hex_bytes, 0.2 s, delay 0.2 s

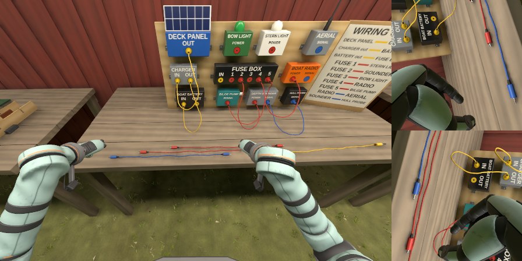R 210 421 331, 54 71 45, -65 0 76, 11, tips 13 22 105, 13 56 106, 5 36 63. L -374 420 331, -53 71 46, -65 0 -76, 12, tips 13 -22 104, 13 -56 106, 6 -36 62. Base. Head 0 36. Camera 561, 0 70 72, 100 0 0

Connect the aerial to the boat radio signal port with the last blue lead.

8C98FD88D9277F593EDCB8008008008008008008008008008677878EC6C67E36BED9A800800800800800800800800800800800800800800
